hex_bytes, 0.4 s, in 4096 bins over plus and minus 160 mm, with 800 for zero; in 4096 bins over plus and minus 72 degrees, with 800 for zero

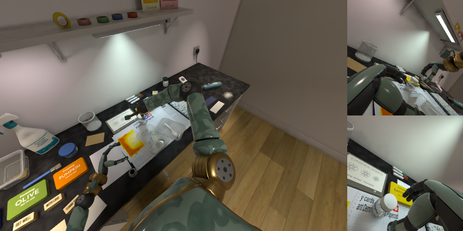R -178 507 439, -7 99 9, -31 -11 95, 56, tips 13 4 104, 17 74 105, 4 73 105. L -238 515 220, 76 13 64, 64 5 -77, 72, tips 13 3 104, 18 -82 105, 3 -82 105. Camera 1387, 0 76 64, 100 0 0

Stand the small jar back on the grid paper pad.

7A36BA70778B8257FD4C48008008008008008008008008008028037FE800800800184800800800800800800800800800
